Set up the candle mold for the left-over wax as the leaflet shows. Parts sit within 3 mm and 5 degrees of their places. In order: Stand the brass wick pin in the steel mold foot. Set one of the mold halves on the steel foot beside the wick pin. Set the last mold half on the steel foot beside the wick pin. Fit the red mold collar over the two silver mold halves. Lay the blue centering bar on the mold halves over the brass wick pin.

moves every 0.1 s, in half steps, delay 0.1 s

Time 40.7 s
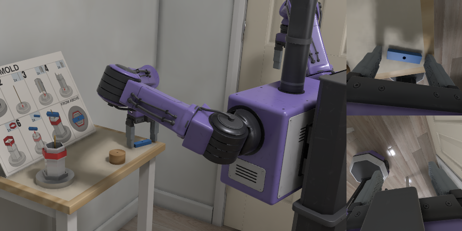C519 R614606720500600500570500571094e602540638 L481655625500600500577500563085e469581544

hold
hold
L500500500500500500476
hold
hold
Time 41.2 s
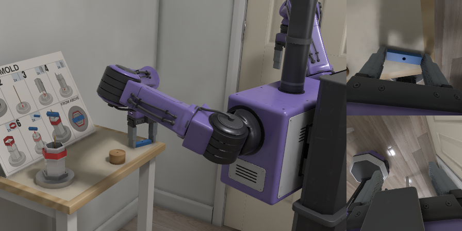C519 R614606720500600500570500571094e602540638 L481655625500600500577500563071e469582544

hold
hold
L500500500500500500494
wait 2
L497480497
L494462492500498500500
L479442473500496500500e491478463
L461434451500494500500
L441426426500490500500
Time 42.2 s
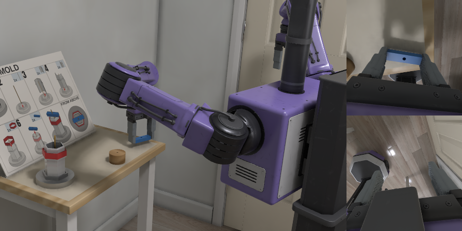C519 R614606720500600500570500571094e602540638 L480650623500600500577500564065e468580542

L427422409500488500500
L421418398499486499500
L418416395499486499500e490480390
L417416393497486500500e496484393
L415416392497486500500e500490397
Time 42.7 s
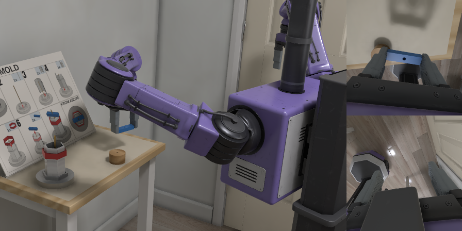C519 R614606720500600500570500571094e602540638 L466635606500600501571499570065e465574524

L414418391497486500500
L413424389500486500500
L410434386500486500500
L408448382500486500500
L405466379497486500500
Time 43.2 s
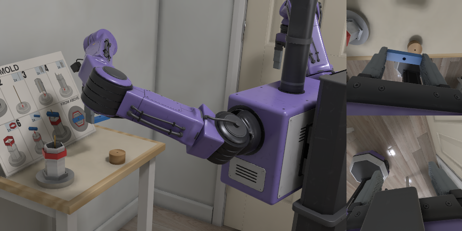C519 R614606720500600500570500571094e602540638 L449620586500600501565499576065e466573505

L403480377497486500500e508532426
L404492378497488500500
L408500385497488500500
L424508403499490501500
L441514426499492501500
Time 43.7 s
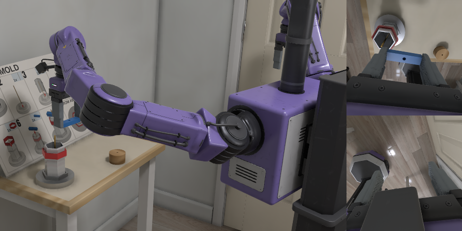C519 R614606720500600500570500571094e602540638 L431617563500600501558499581065e467578490

L464514454
hold
hold
hold
hold
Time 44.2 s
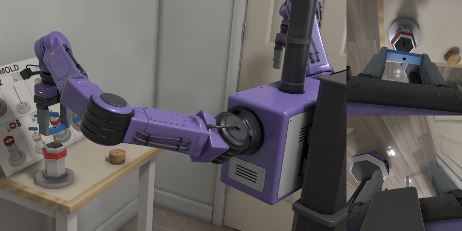C519 R614606720500600500570500571094e602540638 L426619556500600500556500583065e468582485

L500506500499500499500
L500514500499498496500
L500520500
L500522500
L500524500
L500524500
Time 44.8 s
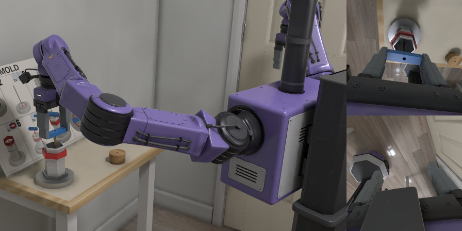C519 R614606720500600500570500571094e602540638 L425622556501600500555500584065e468582486

L497526500
L496528501
L496530501
L499528501
hold
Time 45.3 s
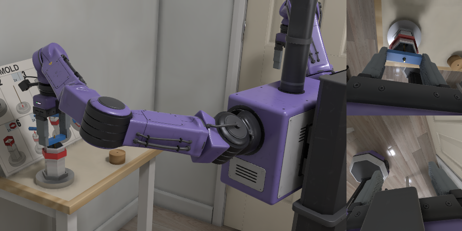C519 R614606720500600500570500571094e602540638 L425627556502600500555500584065e468584485

L500510500
hold
hold
hold
L500500500500500500520
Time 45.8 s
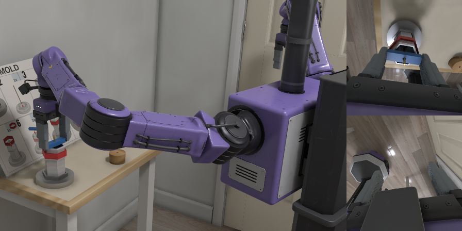C519 R614606720500600500570500571094e602540638 L425629556501600500555500584065e468585485

hold
hold
hold
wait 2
L500482500
L500460500
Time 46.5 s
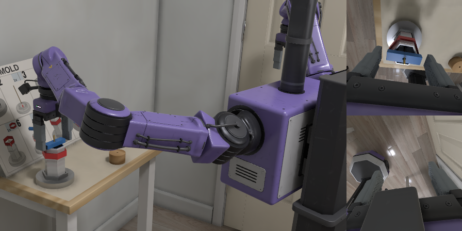C519 R614606720500600500570500571094e602540638 L425629556501600500555500584085e467585485

L500426500
L500398500500500500509
L500376500
L500370500e507446530
L501384501e507454527
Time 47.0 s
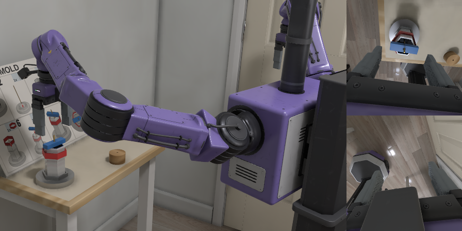C519 R614606720500600500570500571094e602540638 L425616556501600500555499584085e468579487

L503410500e506464523
L500444500e504474516
hold
L499490499
hold
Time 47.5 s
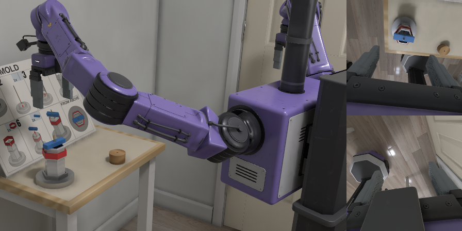C519 R614606720500600500570500571094e602540638 L425599556501600500555499584094e469572491

hold
hold
hold
hold
hold
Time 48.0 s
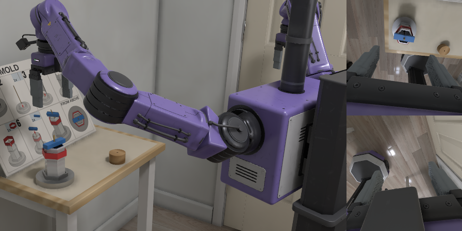C519 R614606720500600500570500571094e602540638 L425599556501600500555500584094e469572491

hold
hold
hold
hold
hold
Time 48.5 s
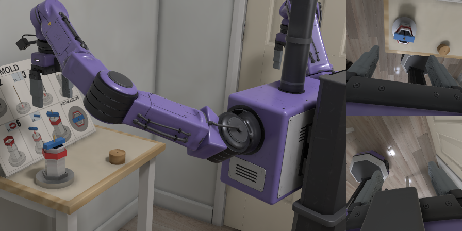C519 R614606720500600500570500571094e602540638 L425599556501600500555500584094e469572491

done
